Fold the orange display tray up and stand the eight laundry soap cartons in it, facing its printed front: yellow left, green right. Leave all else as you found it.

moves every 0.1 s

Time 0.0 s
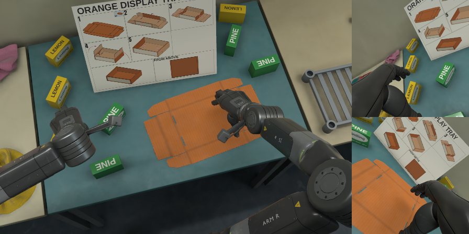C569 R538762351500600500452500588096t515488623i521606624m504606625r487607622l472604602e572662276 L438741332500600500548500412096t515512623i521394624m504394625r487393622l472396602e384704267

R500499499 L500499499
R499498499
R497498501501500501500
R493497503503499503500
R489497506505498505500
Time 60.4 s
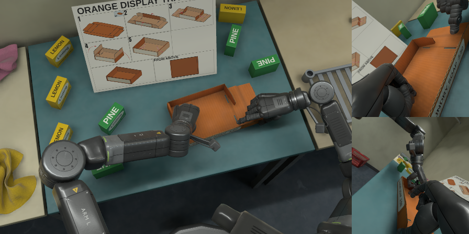C569 R559779355451587492415450485051t515502624i515591625m506544574r490540566l478539560e632766298 L513788356503599511474511404000t521456581i517454624m506457574r490460566l478461560e436714303

R471499532 Li498486504
R461498525 Li498485504
R456500512
R457503497
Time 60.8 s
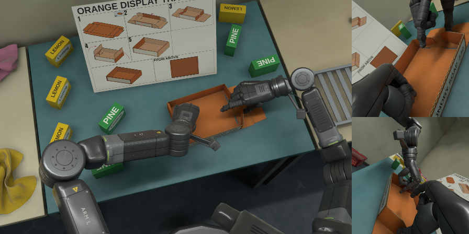C569 R546778364451587491415450485051t515502624i515591625m506544574r490540566l478539560e619766308 L513788356503599511474511404000t521456581i518455624m506457574r490460566l478461560e436713303

R461505485t499500500
R470507476e500511490
R480508472
R490508472
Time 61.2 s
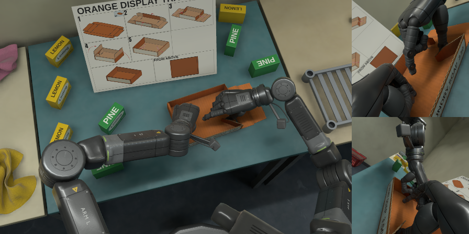C569 R533781356451587492414451485051t514502624i515591625m506544574r490540566l478539560e618770305 L513788356503599511474511404000t521456581i518454624m506457574r490460566l478461560e436713303

R496502481 Li497484504
R500488501
R506477521t501500500 Li497483504
R515469533
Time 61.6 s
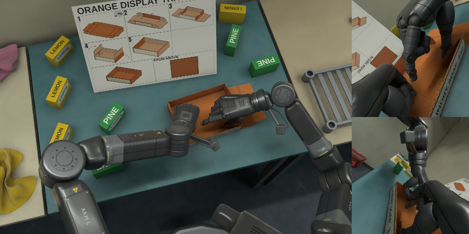C569 R533777354451587492414450485051t514502624i515591625m506544574r490540566l478539560e618770305 L513788356503599511474511404000t521456581i517454624m506457574r490460566l478461560e436713303

R523474533500500498500t501503499i500495494 Li497482504
R527487527501500493500t501507494i500489486
R530500522502500487500t501511486i500490485 Li497481504
R534507521503500483500t500509485i499497492
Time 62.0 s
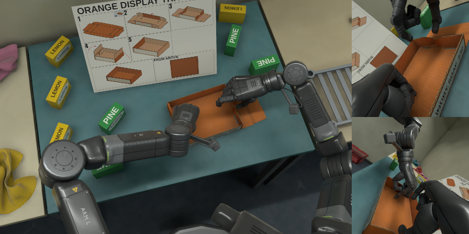C569 R543771365459591493411458485037t516510618i516580612m506544574r490540566l478539560e618762312 L513788356503599510474511404000t521456581i517454624m506457574r490460566l478461560e436713303

R536508522503500482500t500505495i500498498 Li497480504
R537509522503500481500t499506501i501492497m500500498r500500498l501500498
R534514520503500482500t500500498i500499498m500500501r501500500l501500500
R527525517503500486500t500503497i500499500m500500499r500500499l500500499 Li497480504
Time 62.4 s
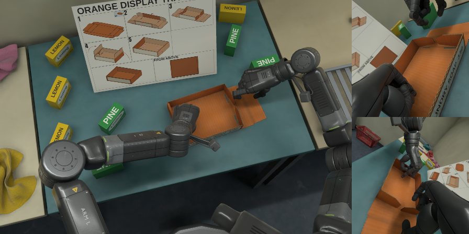C569 R558775373482598497403482483027t515517612i516575608m506544573r490540565l479539559e619754316 L513788355503599510474511404000t521456581i517453624m506457574r490460566l478461560e436713303

R519534512502500490500t500497497i499504501m500500501r500500501l500500501
R512536509501500493500 Li497479504
R507530506e500503499
R503517503500500498500e501501499
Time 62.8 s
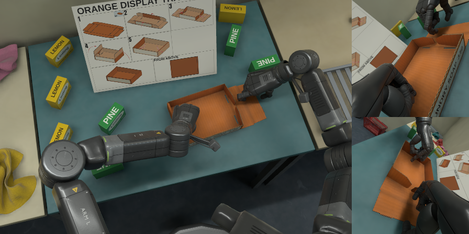C569 R564788377492600499402492483032t515514609i516579609m506544574r490540566l479539560e619755316 L513788355503599510474511404000t521456581i517453624m506457574r490460566l478461560e436713303

hold
Li497478504
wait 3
R500500502
R500500503 Li497477504
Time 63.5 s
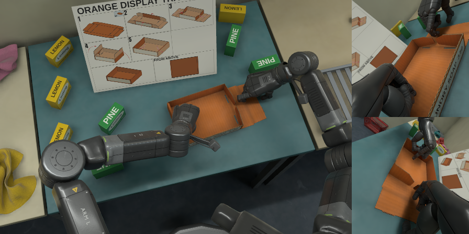C569 R565790377493600499402493483032t515514609i516579609m506544574r490540566l479539560e619754316 L513788355503599510474511404000t521456581i517453624m506457574r490460566l478461560e436713303

hold
R499501502
R500501502
hold
Li497476504
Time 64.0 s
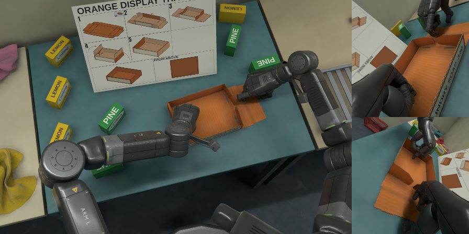C569 R565790378493600499402493483032t515514609i516579609m506544574r490540566l479539560e619754316 L513788355503599510474511404000t521456581i517453624m506457574r490460566l478461560e436713303

R499503501
R498508500
R494510499500501500500
R489506497
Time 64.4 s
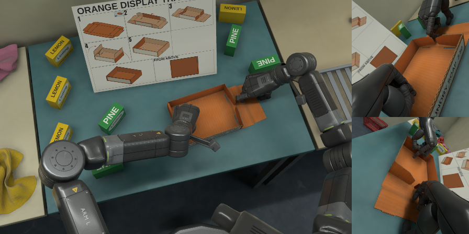C569 R563792377493600499402493484032t515514608i516579609m506544574r490540566l479539560e618755316 L513788355503599510474511404000t521456581i517453624m506457574r490460566l478461560e436713303

R488499497 Li497476504
R491494498t501500500
R493489499 Li497475504
R492486498t502503498
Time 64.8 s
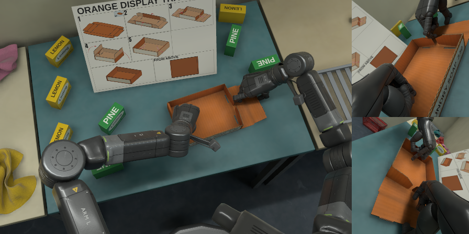C569 R561789376493600499402493484035t515511609i516579609m506544574r490540566l479539560e618755316 L513788355503599510474511404000t521456581i517453624m506457574r490460566l478461560e436713303

R490485497t502504498
R487486496t502505498
R484489494t502505498
R481492493t502505498
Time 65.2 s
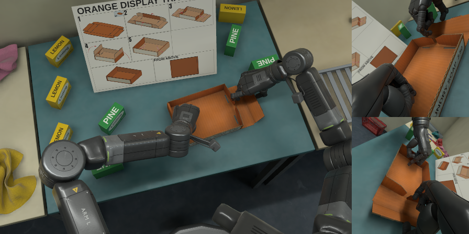C569 R558783375493600500402493484033t514514608i516579609m506544574r490540566l479539560e618754317 L513788355503599510474511404000t521456581i517453624m506457574r490460566l478461560e436713303

R480497492t502505498
R481501493t503503499
R494502498t503501500
R512497506t502500501
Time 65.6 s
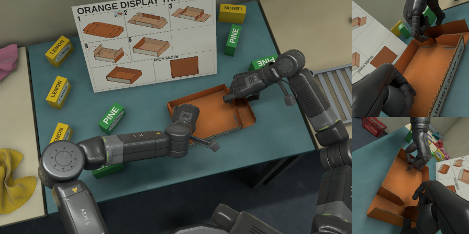C569 R553782373493600499402493483029t517517607i516579609m506544574r490540566l479539560e616755317 L513788355503599510474511404000t521456581i517452624m506457574r490460566l478461560e436713303

R525499512t501499501 Li497476504
R527507512499500502500t500499501
R520517510499500504500t499499501
R511523506499500505500t498498501 Li497477504
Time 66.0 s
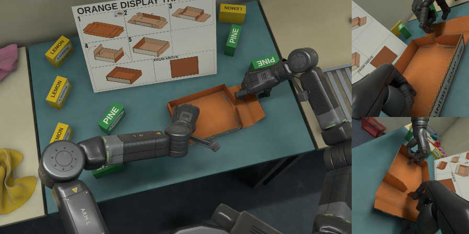C569 R562784376491600498402490484030t517516608i516579609m506544574r490540566l479539560e618754317 L513788355503599510474511404000t521456581i517452624m506457574r490460566l478461560e436713303

R498521500499500507500
R486511496499500509500
R479497493498500509500
R478484492499500507500 Li497477504
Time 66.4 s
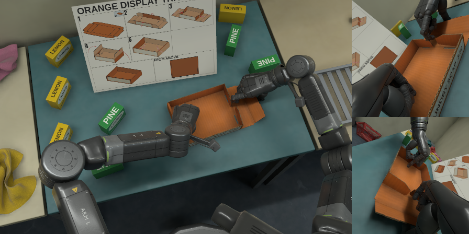C569 R557788374479598496404478484032t516514608i516579609m506544574r490540566l479539560e618758314 L513788355503599510474511404000t521456581i517453624m506457574r490460566l478461560e436713303

R479477492499500504500
R479477491e500495503 Li497478504
R478480491
R478483491
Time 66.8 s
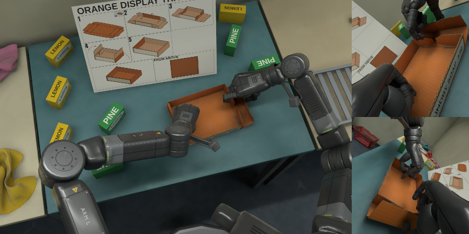C569 R549779371477597496404476484032t515514609i516579609m506544574r490540566l479539560e617757315 L513788355503599510474511404000t521456581i517453624m506457574r490460566l478461560e436713303

R477489491500500499500t501501499
R477492492500500497500
R477495493500500496500 Li497479504
R478497494501500495500
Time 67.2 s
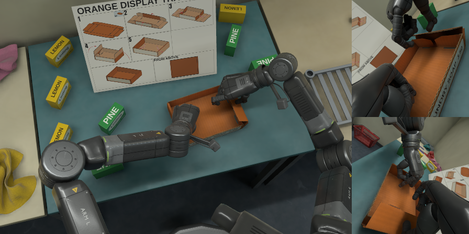C569 R541775367480598496403480484032t516515608i516579609m506544574r490540566l479539560e614757317 L513788355503599510474511404000t521456581i517453624m506457574r490460566l478461560e436713303

R490496498501500494500
R509491504501500492500
R526488510501499494500 Li497479504
R535490513500498497500
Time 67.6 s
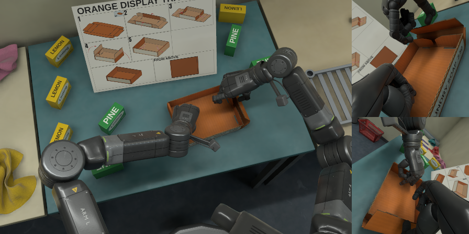C569 R544772368489599498402489483032t516515608i516579609m506544574r490540566l479539560e614753319 L513788355503599510474511404000t521456581i517453624m506457574r490460566l478461560e436713303

R542492516500496501500
R549491518499495502500
R549491518499495502500 Li497480504
R542492515499496501500
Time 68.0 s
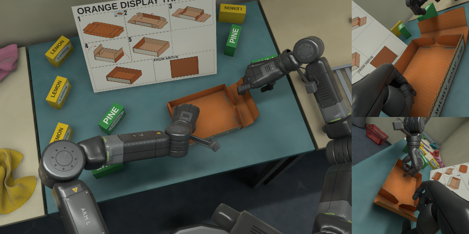C569 R562768375487599497404487477031t516515608i516579609m506544574r490540566l479539560e618748319 L513788355503599510474511404000t521456581i517453624m506457574r490460566l478461560e436713303

R528495510500497501500
R513498505
R503500502
hold
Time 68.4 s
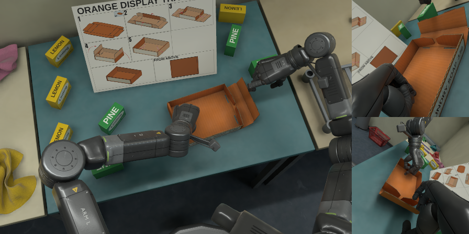C569 R568767376486599497404486475031t516515608i516579609m506544574r490540566l479539560e619746319 L513788355503599510474511404000t521456581i517453624m506457574r490460566l478461560e436713303

hold
Rt500500501i500501500
Rt500498505i499504506
Rt503490512i499513513
Rt501482514i500521513
Rt500478510i501519507
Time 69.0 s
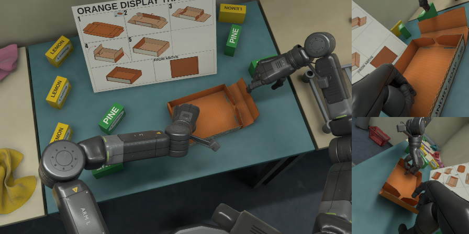C569 R568767376487599497404486475049t518505620i514594622m506544574r490540566l479539560e619746319 L513788355503599510474511404000t521456581i517453624m506457574r490460566l478461560e436713303

Rt500483503i501509502 Li497480504
Rt499492500i501504500
Rt498497499i500502500
hold
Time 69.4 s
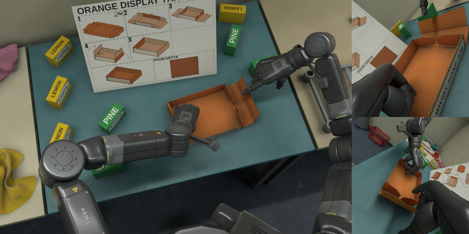C569 R568767376487599497404486475071t516488623i515606624m506544574r490540566l479539560e619746319 L513788355503599510474511404000t521456581i517453624m506457574r490460566l478461560e436713303

Rt499507501i500497501
Rt500513501i500493501
Rt500516501i500488501
Rt500513500i500490500 Li497481504
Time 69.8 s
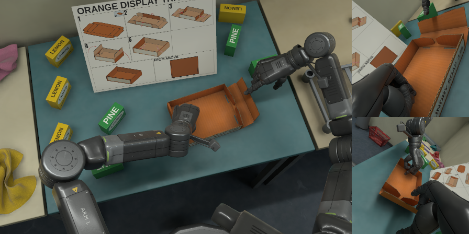C569 R568767376487599497404486475054t515501624i515596627m506544574r490540566l479539560e619746319 L513788355503599510474511404000t521456581i517453624m506457574r490460566l478461560e436713303

Rt500512500i500494499
Rt500514500i500493499
Rt500514500i500489500
Rt500511500i500489500
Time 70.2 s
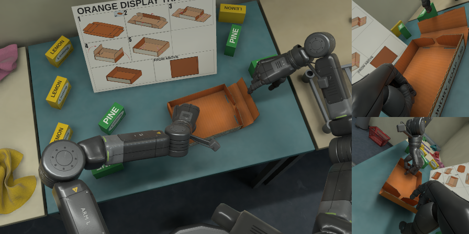C569 R568767376487599497404486475032t515517624i515584626m506544574r490540566l479539560e619746319 L513788356503599510474511404000t521456581i517454624m506457574r490460566l478461560e436713303

Rt500508500i500488500
Rt500501500i500489500
Rt500501500i500495500
Rt500499500
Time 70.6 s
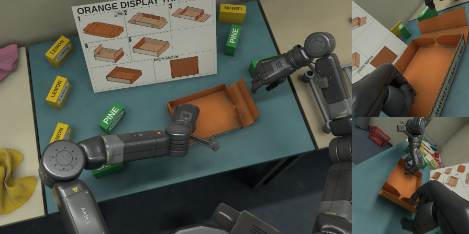C569 R568767376487599497404486475020t515523624i515571626m506544574r490540566l479539560e619746320 L513788356503599510474511404000t521456581i517454624m506457574r490460566l478461560e436713303

Rt501510498i501491498m500500499r500500499l500500499
Rt500502500i500497500m500500501r500499500l501500500
Rt500506499i500492499m500500499r500500499l500500499
Rt499496501i499502501m500500501r500500501l500500501
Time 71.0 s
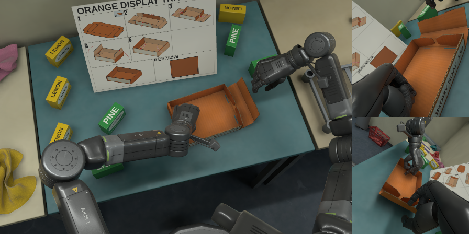C569 R568767376487599497404486475013t516528624i516567625m506543574r490540566l479539559e619746319 L513788356503599510474511404000t521456581i517454624m506457574r490460566l478461560e436713303

R501503502
R505515503499500503500
R508527504498501505500t500499500
R505530503498501505500
